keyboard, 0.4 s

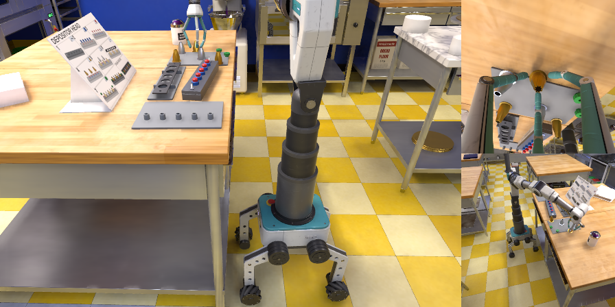R -193 502 1776, -1 96 -28, 96 -7 -26, 52, tips 0 -32 200, 28 16 200, -28 16 199. Base. Camera 1438, -1 56 83, 100 2 0

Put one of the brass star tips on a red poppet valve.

> f2
